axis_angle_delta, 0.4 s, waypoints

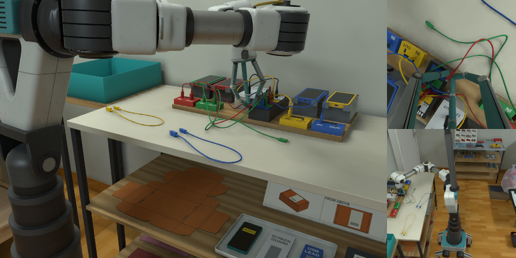R 633 -261 67, 0 -20 -98, 0 98 -20, 8, tips 0 -11 199, 1 9 197, -7 8 197. Base. Camera -380 -700 403, 78 51 -36, 55 -84 0

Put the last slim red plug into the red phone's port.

position: 0.0 0.3 5.5; rotation: 0.90 0.43 0.01 0.6; gripper: 0.0; thumb: 0.0 1.8 -0.6; index: -1.0 -1.4 -0.6; middle: 1.0 -0.9 -0.5
base: 0.0 0.0 0.0
